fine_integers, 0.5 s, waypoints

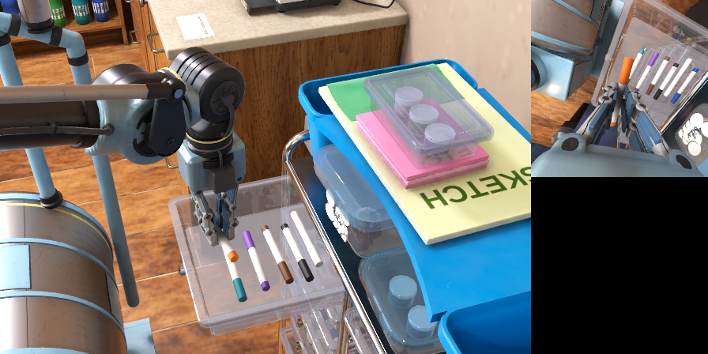R 84 401 888, 1 0 -100, -17 99 0, 14. Camera 758 280 1592, -72 21 -67, 29 96 0
8438,40109,88840,-2695,31155,-25,1421

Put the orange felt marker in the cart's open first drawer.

4183,40038,82052,30,31400,-3,835
